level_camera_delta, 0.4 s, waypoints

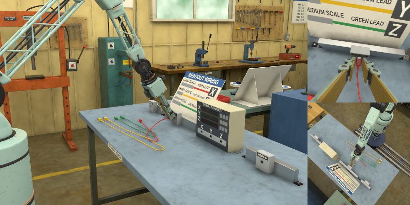R 85 470 1651, 45 85 27, 46 4 -88, 24. Base. Camera 537, 0 24 97, 100 1 0

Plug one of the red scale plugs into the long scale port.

R504501502502501497476 B500500500
